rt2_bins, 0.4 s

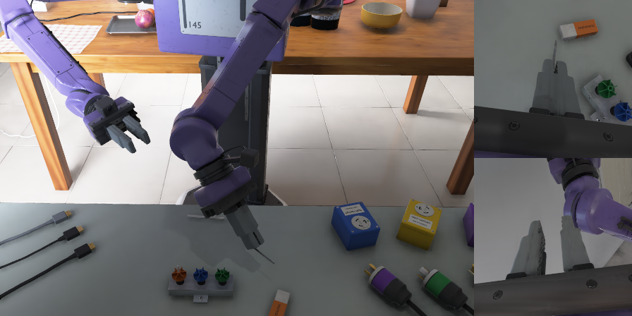R 531 -71 961, 62 78 3, -77 61 17, 22. L 647 171 862, 42 57 -71, 83 -56 4, 2. Camera 1129 232 1426, -77 -14 -62, -18 98 0

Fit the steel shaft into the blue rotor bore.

0 128 128 128 128 128 128 196 132 121 133 86 116 164 247
